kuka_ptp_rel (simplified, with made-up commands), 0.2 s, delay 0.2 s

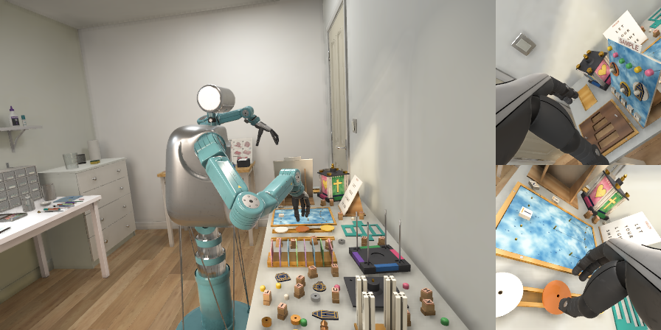R joints 34 49 -42 124 53 -66 4, 418 -159 68, 0 1 -100, 64 77 1, 42, tips 15 18 125, 21 75 125, 4 75 125. L joints 61 113 -33 129 105 -62 17, 360 400 334, 0 0 -100, -99 17 0, 96, tips 15 12 123, 21 -106 124, 4 -106 125. Torso joints 296. Base. Camera 157 -1327 507, 4 98 -17, 99 -6 -8

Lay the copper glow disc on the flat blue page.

R: PTP_REL {A1 -0.17, A2 0.00, A3 -0.06, A4 -0.17, A5 -0.10, A6 0.25, A7 -0.15}
R: GRIP(44.2)
R: SET_thumb({thumb_x -0.2, thumb_y -2.6, thumb_z 0.0})
R: SET_index({index_x 0.0, index_y 1.9, index_z 0.0})
R: SET_middle({middle_x 0.0, middle_y 1.9, middle_z 0.0})
